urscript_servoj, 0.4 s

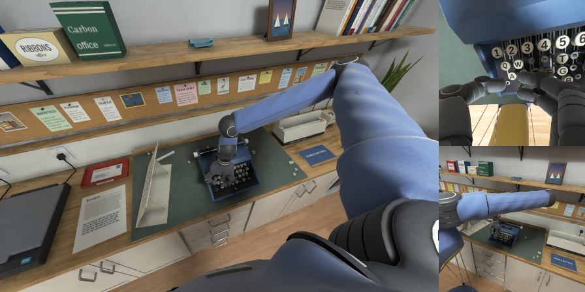R joints 94 46 -117 130 -61 -14 -88, 539 -177 87, 3 14 -99, -22 -97 -14, 19, tips 0 -22 158, 15 20 160, -15 20 160. Torso joints 782. Base. Head -20 45. Camera 132 -35 800, 66 -24 -71, -34 -94 0
servoj([1.6351, 0.8048, -2.0437, 2.2719, -1.0702, -0.2422, -1.5370])
rq_move(223)
set_thumb([0.000, -0.022, 0.158])
set_index([0.015, 0.020, 0.160])
set_middle([-0.015, 0.020, 0.160])
set_torso([0.782])
set_base([0.000, 0.000, 0.0000])
set_head([-0.3482, 0.7846])

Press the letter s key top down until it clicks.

servoj([1.6186, 0.8054, -2.0463, 2.2630, -1.0597, -0.2546, -1.5497])
set_index([0.015, 0.021, 0.161])
set_base([0.000, 0.000, -0.0006])
set_head([-0.3467, 0.7843])
